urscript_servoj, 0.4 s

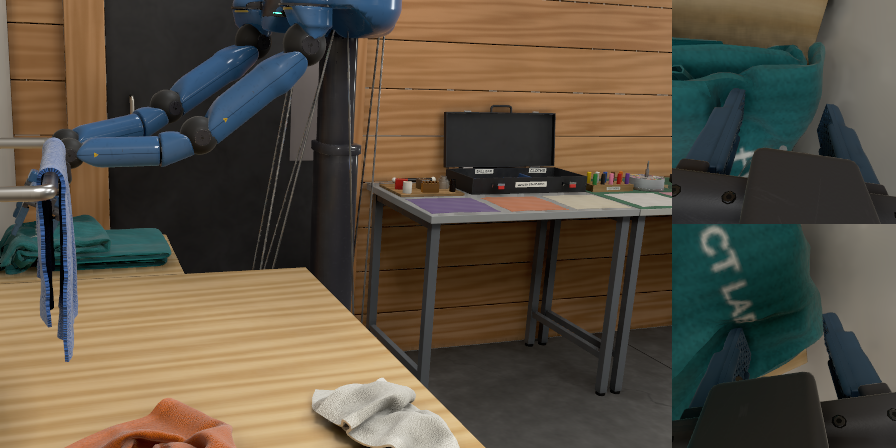R joints -19 52 29 -11 -57 -64, 760 -19 890, 44 -2 -90, 90 -4 44, 61. L joints -4 43 45 0 -63 91, 769 173 890, 44 -2 -90, 90 -4 44, 62. Torso joints 709. Base. Camera 844 2135 1384, -40 -88 -23, -91 41 4
servoj([-0.3329, 0.9072, 0.5027, -0.1957, -0.9925, -1.1206]) # right
rq_move(88) # right
servoj([-0.0632, 0.7574, 0.7932, -0.0075, -1.0986, 1.5879]) # left
rq_move(87) # left
set_torso([0.709])
set_base([0.000, 0.000, 0.0000])

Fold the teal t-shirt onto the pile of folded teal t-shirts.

servoj([-0.3353, 0.8589, 0.6366, -0.1874, -1.0765, -1.1366]) # right
servoj([-0.0632, 0.7323, 0.8746, -0.0074, -1.1545, 1.5875]) # left
